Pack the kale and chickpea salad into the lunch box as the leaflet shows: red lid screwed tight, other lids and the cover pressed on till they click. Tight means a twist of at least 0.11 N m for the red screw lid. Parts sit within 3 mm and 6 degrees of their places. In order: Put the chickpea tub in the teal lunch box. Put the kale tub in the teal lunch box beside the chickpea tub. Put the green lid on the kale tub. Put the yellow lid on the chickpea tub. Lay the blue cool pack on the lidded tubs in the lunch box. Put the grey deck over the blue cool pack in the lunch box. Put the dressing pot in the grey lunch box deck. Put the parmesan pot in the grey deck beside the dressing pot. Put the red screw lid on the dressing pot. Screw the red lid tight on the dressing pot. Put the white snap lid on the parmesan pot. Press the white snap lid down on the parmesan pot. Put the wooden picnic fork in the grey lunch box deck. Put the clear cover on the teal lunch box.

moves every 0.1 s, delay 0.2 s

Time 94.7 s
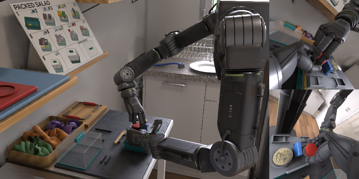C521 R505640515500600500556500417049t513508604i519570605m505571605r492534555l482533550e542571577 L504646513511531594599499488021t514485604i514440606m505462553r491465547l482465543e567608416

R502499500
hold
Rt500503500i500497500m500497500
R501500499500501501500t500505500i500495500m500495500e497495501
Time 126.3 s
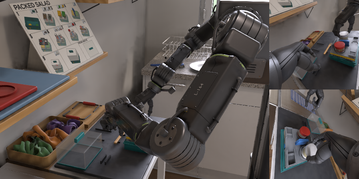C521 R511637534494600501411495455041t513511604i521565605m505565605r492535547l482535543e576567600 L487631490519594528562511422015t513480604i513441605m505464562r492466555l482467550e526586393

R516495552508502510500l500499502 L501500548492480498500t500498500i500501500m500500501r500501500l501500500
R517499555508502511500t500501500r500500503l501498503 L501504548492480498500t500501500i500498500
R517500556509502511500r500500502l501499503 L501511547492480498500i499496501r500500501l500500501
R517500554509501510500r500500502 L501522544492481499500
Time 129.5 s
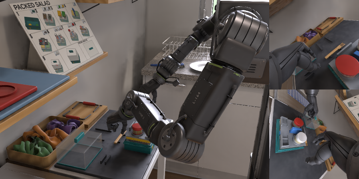C521 R514633545491599507410495456054t513506604i520573605m505573605r492534555l482532550e586559605 L486641504504598519589505454012t513478604i513444605m505464563r492466556l482467550e533600417

R496500480 L502484442504510507500
L503485446504510506500
L502487457503508505500
L501491469502506504500
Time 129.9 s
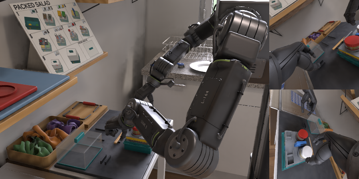C521 R511633533500600501411500455054t513506604i520573605m505573605r492534555l482532550e575565600 L486636484497597524581516444012t513478604i513444605m505464563r492466556l482467550e535592393

L500495483
hold
L501499498
hold
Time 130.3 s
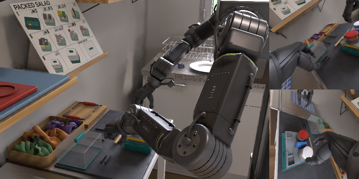C521 R511633533500600500411500455054t513506604i520573605m505573605r492534555l482532550e575565600 L487633474495596526576521439012t513478604i513444605m505464563r492466556l482467550e537583380

hold
R501499499
hold
L501500500
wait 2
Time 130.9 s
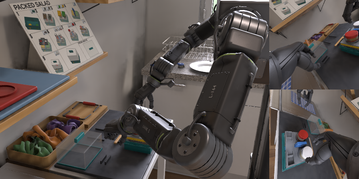C521 R511633533500600500411500455054t513506604i520573605m505573605r492534555l482532550e575565600 L487633473495596526576521439012t513478604i513444605m505464563r492466556l482467550e537582380

R501508501500499500500
R501516502
R501520502
R501518500 L501500500
R501512500
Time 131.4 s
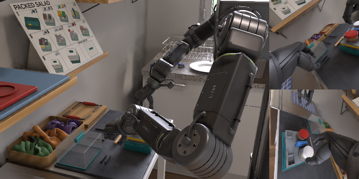C521 R511635533500600500411500455054t513506604i520573605m505573605r492534555l482532550e575566600 L487633474495596526576521439012t513478604i513444605m505464563r492466556l482467550e537582380

R501505499500500500500
hold
hold
hold
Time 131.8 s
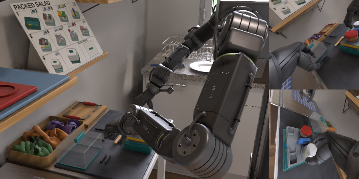C521 R511640533500600500411500454054t513506604i520573605m505573605r492534555l482532550e575568599 L487633474495596526576521439012t513478604i513444605m505464563r492466556l482467550e537582380

hold
hold
R501500501
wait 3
Rt500504500i500496500m500497500
R501499500t500506500i500494500m500495500
Rt500506500i500494500m500495500
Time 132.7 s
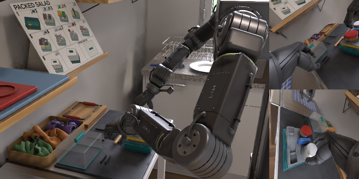C521 R511640533500600500411500454054t513506604i520573605m505573605r492534555l482532550e575568599 L487633474495596526576521439012t513478604i513444605m505464563r492466556l482467550e537582380

Rt500505500i500495500m500495500
Rt500504500i500495500m500495500
Rt500504500i500495500m500495500
Rt500499500i499500500m500495500
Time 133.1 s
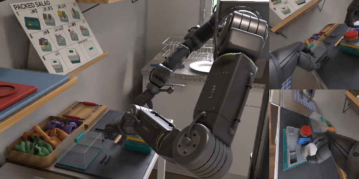C521 R511640533500600500411500454041t513513604i520566605m505567605r492534555l482532550e575568599 L487633474495596526576521439012t513478604i513444605m505464563r492466556l482467550e537582380

Rt500503500i499499500m500499500
Rt501510499i499496500m500497499r500500498l500501499
Rt501516498i500493499m500495498l501500498
Rt500511499i500495500m500496499r500500497l501500498
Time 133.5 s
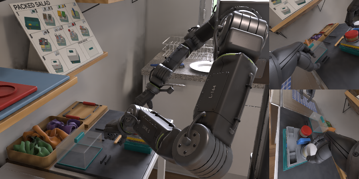C521 R511640533500600500411500454040t513512604i520565605m505565606r492534555l482532550e575568599 L487633474495596526576521439012t513478604i513444605m505464563r492466556l482467550e537582380

Rt500509499i500495499l501500498
Rt500510499m500495499r500500498l501500498
R500500499r500500498l500500498
R499500499
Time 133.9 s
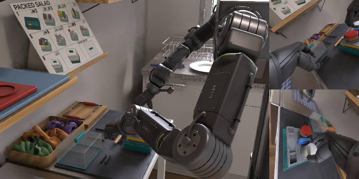C521 R511640533500600500411500454038t513514605i520565605m505565605r492534552l483533547e575568599 L487633474495596526576521439012t513478604i513444605m505464563r492466556l482467550e537582380

Rr500500498l500500498
R499499500
Rr500501498l500501498
hold
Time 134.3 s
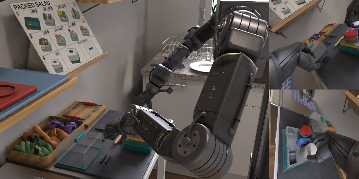C521 R510640533500600500411500454038t512514605i520564605m505564605r492533550l482533545e575569599 L487633474495596526576521439012t513478604i513444605m505464563r492466556l482467550e537582380

hold
R502500500t501510498r500501499l500501499
Rt501511498
Ri499495500
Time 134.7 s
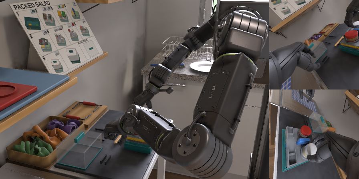C521 R510640533500600500411500454038t512514605i520564605m505564605r492534548l482534544e574568599 L487633474495596526576521439012t513478604i513444605m505464563r492466556l482467550e537582380

Ri499494499r499501499l500501500
R501499499
hold
hold
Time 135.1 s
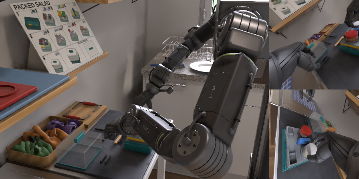C521 R510640533500600500411500454037t513514604i520564605m505564605r492535547l482535543e575568599 L487633474495596526576521439012t513478604i513444605m505464563r492466556l482467550e537582380

Rt501512498
R500499499m500494498
hold
R500500499
Rt501513498
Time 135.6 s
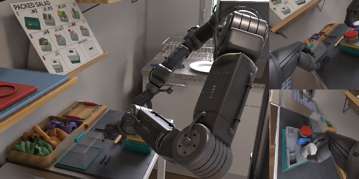C521 R510640533500600500411500454037t513514604i520564605m505564605r491536547l482535543e575569598 L487633474495596526576521439012t513478604i513444605m505464563r492466556l482467550e537582380

hold
R501499500i499493500
Rt502514498
hold
hold
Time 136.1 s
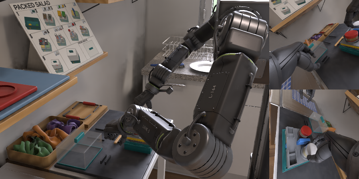C521 R510640533500600500411500454037t513514604i520564605m505564605r491536547l482535543e574569598 L487633474495596526576521439012t513478604i513444605m505464563r492466556l482467550e537582380

hold
R502499500t500508499i499496499m500497499 L501499508500498499500
Rt500501500i500499500m500499500 L501500519499497498500
R501498500t500499500i500501500m500501500 L500505535498494496500
